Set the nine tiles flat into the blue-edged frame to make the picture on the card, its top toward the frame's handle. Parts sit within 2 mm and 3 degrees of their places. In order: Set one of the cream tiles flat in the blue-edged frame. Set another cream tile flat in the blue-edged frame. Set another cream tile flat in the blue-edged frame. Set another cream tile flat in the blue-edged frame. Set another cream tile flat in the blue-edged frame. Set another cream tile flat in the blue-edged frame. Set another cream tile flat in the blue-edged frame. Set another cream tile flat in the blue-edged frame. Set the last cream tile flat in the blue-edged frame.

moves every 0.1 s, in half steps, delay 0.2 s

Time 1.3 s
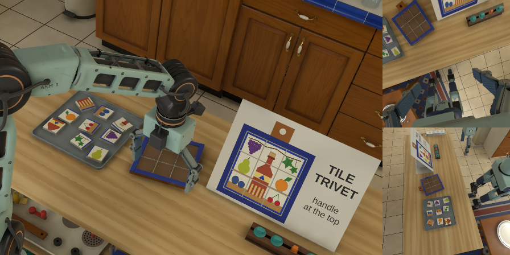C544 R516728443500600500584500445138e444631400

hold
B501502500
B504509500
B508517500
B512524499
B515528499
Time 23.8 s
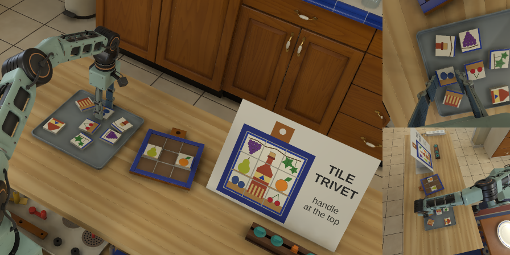C544 R470797569501600500457500410051e431704494

R504458493500496500500
R512460485499486502500
R524466468499470502500
R537474449498454499500
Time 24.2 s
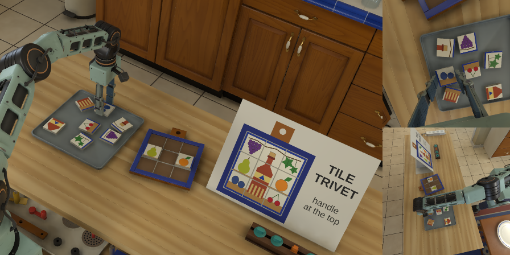C544 R471791567501600500459500409051e430700493

R549484430498436499500e501438477
R558490416500424500500e511436474
R564496406499418502500
R564498406497416501500
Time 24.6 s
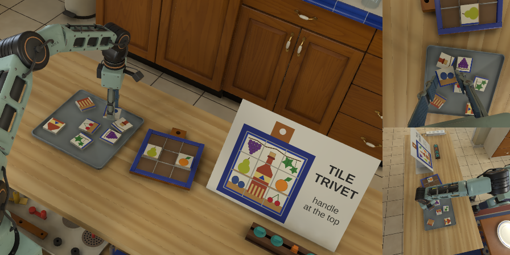C544 R480786555501600500498500400051e431688490

R566500406498414499500
R565500408498416499500
R564502408498416499500
R560506411497420501500
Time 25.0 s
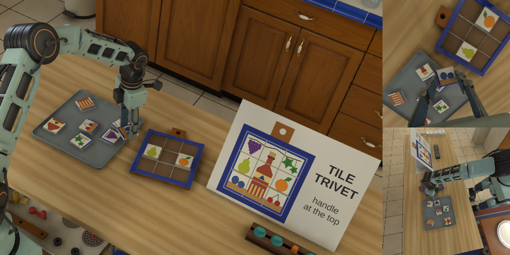C544 R496786533501600501564500423051e441672480

R552510423499430502500
R542514438500442500500e540486476
R529516459498462499500
R513514479498480499500
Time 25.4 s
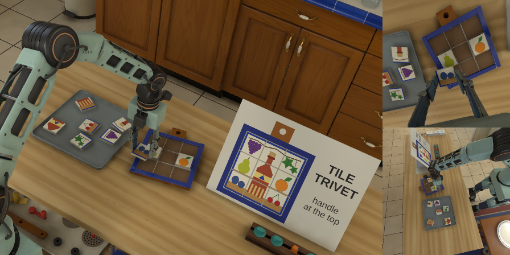C544 R506788517500600501592500461051e450667473

R507510492
R501506496500498500500
R500504500
R500502500
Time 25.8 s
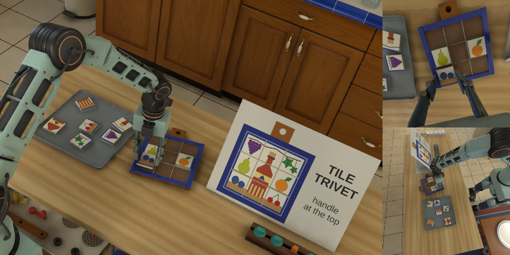C544 R509790513500600500597500474051e454666471

hold
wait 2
R499508502500498500500
R499518502
R501520503
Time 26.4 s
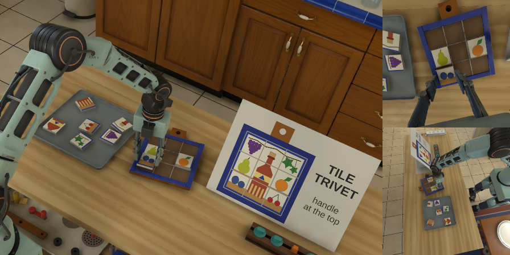C544 R509791513500600500597500474051e455667471

R501514503
R500508500
R498506499500500500510
R500502500500500500506
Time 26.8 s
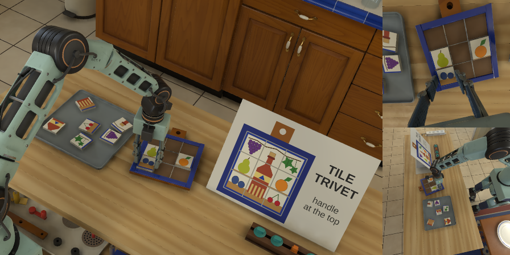C544 R509794514500600500597500475051e456669473

R500502500
hold
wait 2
R501484498
R498470499
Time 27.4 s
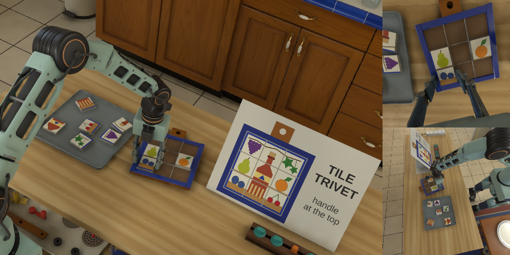C544 R509795514500600500597500475057e456669473

R492464504500502500500
R482468509500504500500
R461474514500508500500
R441478524500512500500
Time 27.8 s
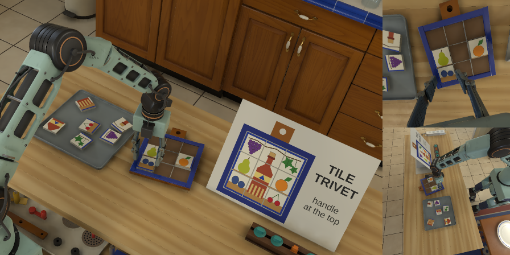C544 R509790514500600500597500475057e454666471

R417486531500516500500
R404494539500518500500
R395500540498520499500e427494515
R395500540498522499500e425498514
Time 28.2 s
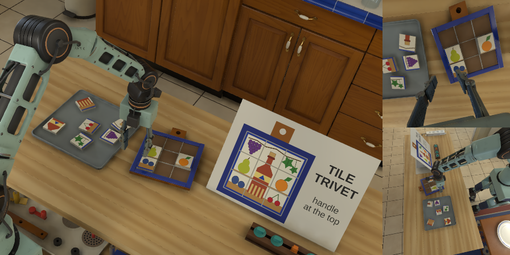C544 R494785519500600501594500465057e442661472

R395504540500522500500e433502511
R400508539502520501500e437504510
R415514532500516500500
R427520528499514502500
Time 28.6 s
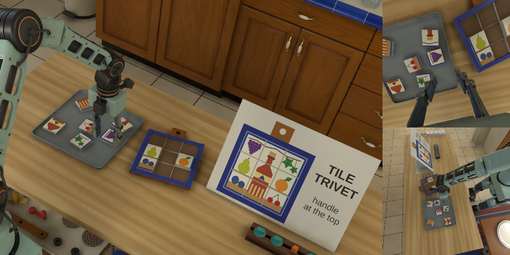C544 R473786527501600500588499452057e430661474

R454520518499510502500
R475516511
R490512505
hold
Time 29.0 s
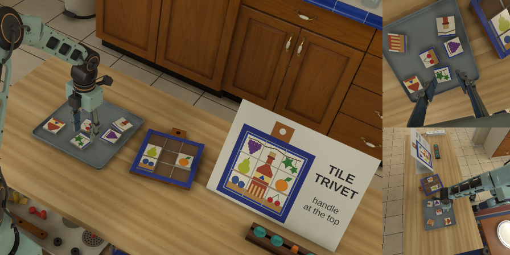C544 R458789533501600500582499442057e420664477

R500504500
hold
hold
hold
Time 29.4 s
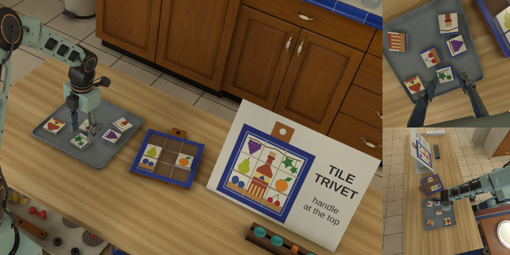C544 R457791533500600500582500442057e420664477

hold
R497514501500502500500
R496526501
R496528501
R500520500
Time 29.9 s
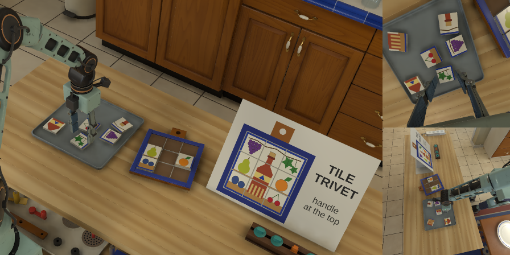C544 R457792533500600500581500442057e421665478

R500514500
hold
R500502500
R500500500500500500491
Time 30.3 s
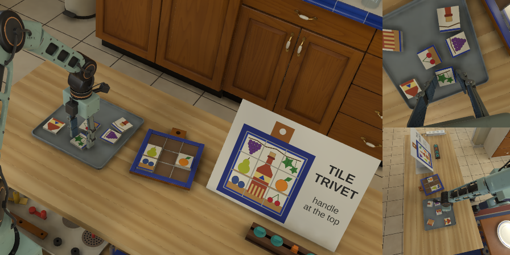C544 R456797533500600500581500442057e421668479

hold
hold
hold
hold
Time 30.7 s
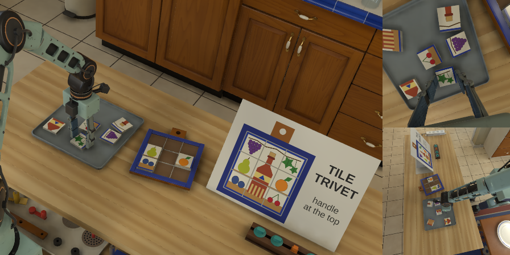C544 R456797533500600500581500442051e421668480

R500500500500500500495
hold
hold
R500486500
R502470501
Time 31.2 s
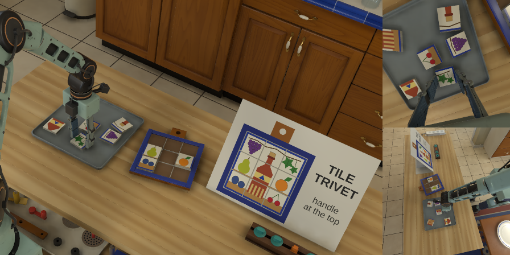C544 R456797533500600500581500442051e421668480

R508458501
R520460498500498500500
R544464500500494500500
R568474500500492500500
